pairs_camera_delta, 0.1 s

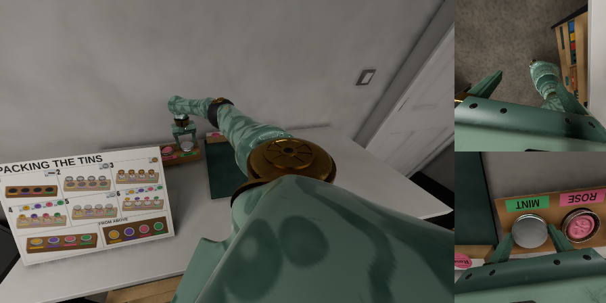R -213 -38 796, -1 78 63, -91 25 -32, 70. L -393 333 -79, 0 78 63, 34 -59 73, 110. Base. Head -70 39. Camera 538, 0 -78 -63

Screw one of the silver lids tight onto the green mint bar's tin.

R: position x=+1 y=+1 z=+2 rotation rx=+0.0 ry=+4.3 rz=+3.4 grip=-10 | L: position x=+0 y=-1 z=+0 | base forward=+0 left=+0 turn_left=+0.0 | head pan=+0.1 tilt=+0.0
